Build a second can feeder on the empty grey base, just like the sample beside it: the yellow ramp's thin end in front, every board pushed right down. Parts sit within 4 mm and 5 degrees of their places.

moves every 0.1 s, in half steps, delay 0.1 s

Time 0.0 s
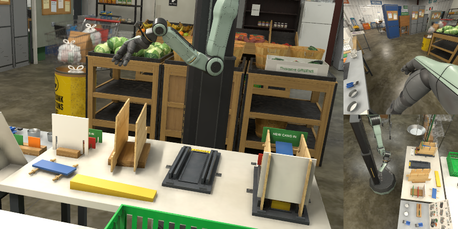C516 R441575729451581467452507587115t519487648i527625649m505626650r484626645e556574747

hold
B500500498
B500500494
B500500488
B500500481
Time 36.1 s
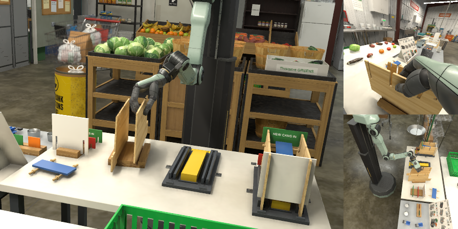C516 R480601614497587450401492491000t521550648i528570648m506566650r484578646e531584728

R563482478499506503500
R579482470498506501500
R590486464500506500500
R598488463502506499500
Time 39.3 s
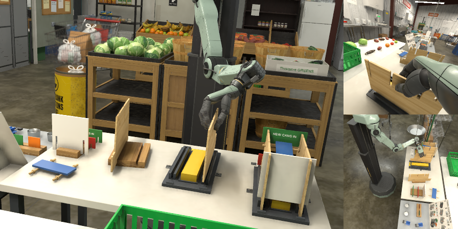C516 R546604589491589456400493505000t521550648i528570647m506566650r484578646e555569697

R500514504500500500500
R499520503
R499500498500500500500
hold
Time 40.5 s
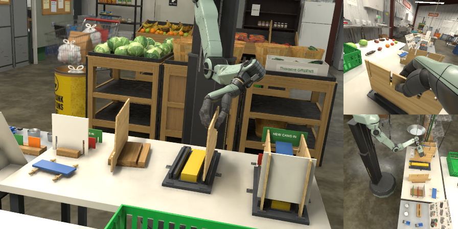C516 R546601589491589456400493505000t522549648i527570647m506566649r484578646e555569697

R500484500505500497500
R500494500
hold
hold
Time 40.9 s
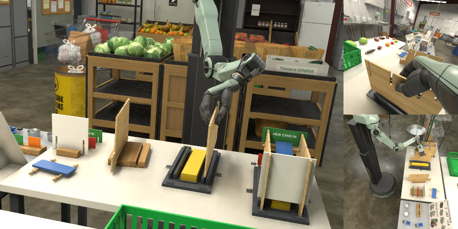C516 R546598589493591459400495504000t522549648i527569647m506566649r484578646e555568695

hold
R500504500
R500508500
R500510500
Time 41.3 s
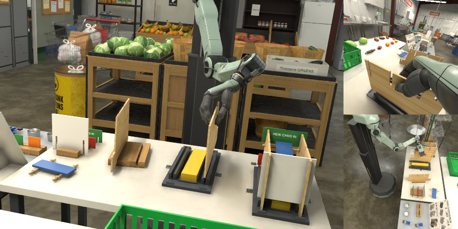C516 R546599588493591459400495504000t522549648i527569647m506566649r484578646e555568695

R501510502
R499510503
R498508501
R500508500
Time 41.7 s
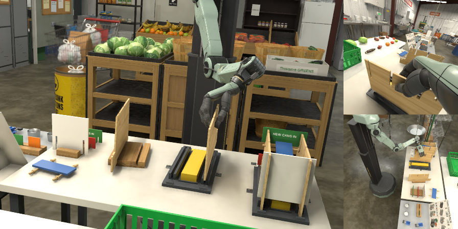C516 R546601589493591459400494504000t522549648i527569647m506566649r484578646e555568696

R500510500
R501510502498500501500
R500510504
R500510504498498501500
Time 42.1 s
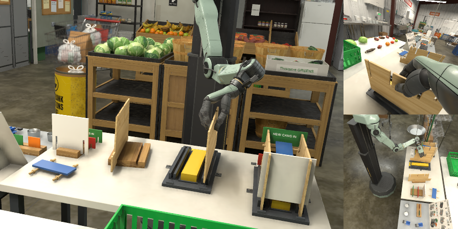C516 R546604589493591458400494504000t522549648i527569647m506566649r484578646e555569696

R500510504
R500508504497500499500
R501508502
R500510500
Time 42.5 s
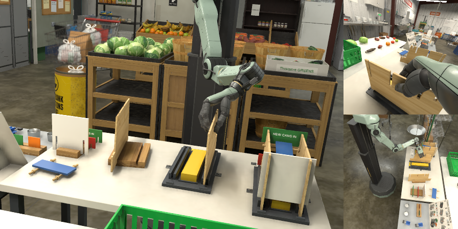C516 R546606589493590457400494504000t522549648i527570647m506566649r484578646e554570698

R500508496
R499504494
R498502492
R497502495
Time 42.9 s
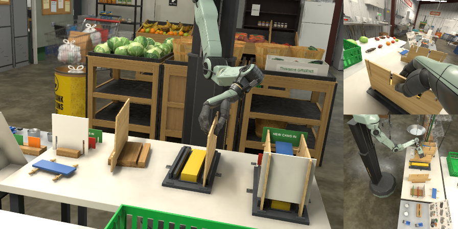C516 R546608588493590457400494504000t522549648i527569647m506566649r484578646e554570697

R499502498498500501500
R501504502496500502500
R500508504496500502500
R500508504496500500500
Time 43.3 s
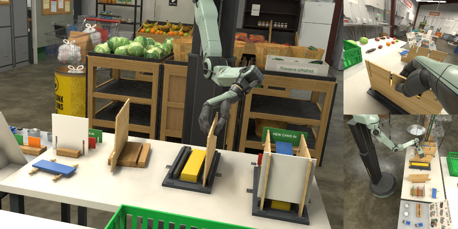C516 R546608588492589455400494504000t522549648i527569647m506566649r484578646e554570698

R501508506
R501508506
R500506504
hold
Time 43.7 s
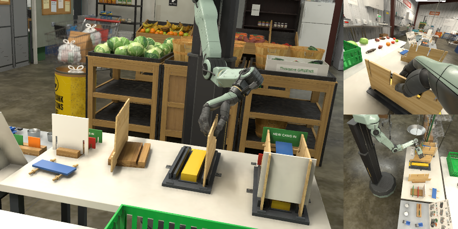C516 R546610590493588454400494504000t522549648i527569647m506566649r484578646e554571700

hold
Rt502517494i500490496m500498499
R500500500t500504499i500497499m500499500
Rt500499500i500501500m500501500
Rr500501500
Ri500501500r500502500
Rt500500499i500501500m500501500r500502500
Rt500497500i500504500m500504500r500504500
Rt498489499i500511501m500510499r500507500
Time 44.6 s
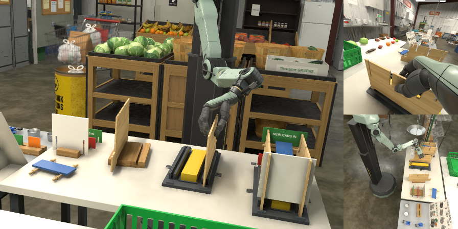C516 R546610590493588454400494504004t522547649i528572648m506568650r484580646e554571700

R499494503t498486500i500513502m500511500r500507500
R503482510t498490500m500507500r500504500
R504470516r500501500
R504460522r500498500
